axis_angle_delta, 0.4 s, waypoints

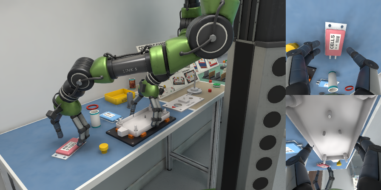R 316 -2 884, 25 24 -94, -68 73 1, 104, tips 0 -61 145, 12 60 147, -12 60 147. L 564 110 893, 8 -2 -100, 89 -45 8, 68, tips 0 43 145, 12 -42 147, -12 -42 147. Base. Camera 363 730 1248, -7 -94 -34, -100 9 -5

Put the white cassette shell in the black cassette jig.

right position: 0.0 0.0 -0.8; rotation: -0.73 -0.67 -0.07 0.5; gripper: 9.0; thumb: 0.0 2.7 0.1; index: 0.0 -2.0 0.1; middle: 0.0 -2.0 0.1
left position: 0.4 0.0 -2.6; rotation: 0.24 0.97 -0.02 4.7; gripper: 6.8; thumb: 0.0 0.0 0.0; index: 0.0 -0.1 0.0; middle: 0.0 -0.1 0.0
base: 0.0 0.0 0.0
